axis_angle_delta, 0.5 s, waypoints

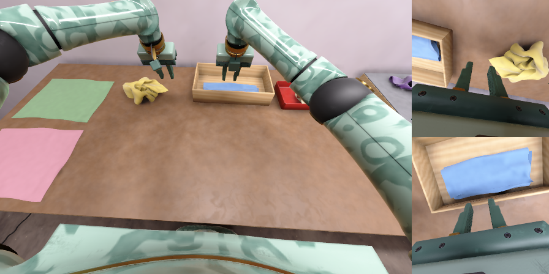R 667 -56 133, 26 1 -97, 1 -100 -1, 31. L 666 184 131, 26 -2 -97, -1 100 -3, 30. Base. Camera 169 3 481, 54 3 -84, 6 -100 0

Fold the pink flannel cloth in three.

right position: 0.0 0.1 0.0; rotation: -0.96 -0.26 -0.06 0.1
left position: 0.0 0.1 0.0
base: -1.7 11.8 0.6
